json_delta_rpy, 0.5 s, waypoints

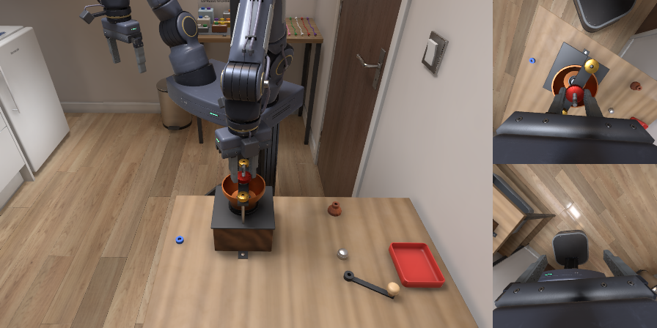R 367 -87 1129, 0 0 -100, 0 -100 0, 110. L 448 400 1008, 0 0 -100, -88 48 0, 34. Base. Camera 924 778 1500, -63 -49 -61, -61 79 0

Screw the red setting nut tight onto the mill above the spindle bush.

{"right": {"position": {"x": 0.1, "y": 0.0, "z": 0.0}}, "left": {"position": {"x": 0.8, "y": 0.6, "z": 0.0}, "rotation": {"roll": -0.1, "pitch": 0.0, "yaw": -67.4}, "grip": 0.25}, "base": {"forward": 0.0, "left": 0.1, "turn_left": 0.0}}
